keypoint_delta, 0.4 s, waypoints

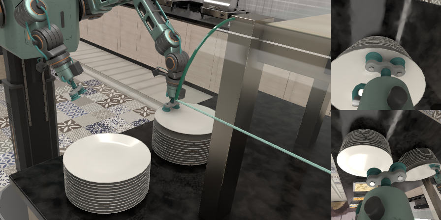R -233 408 897, 46 88 -8, 17 0 99, 40. L 65 522 1092, -3 100 6, 76 -2 65, 0. Camera 657, 4 44 90, 100 -8 0

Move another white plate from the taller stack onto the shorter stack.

R499500500 L496513501505501494505501495
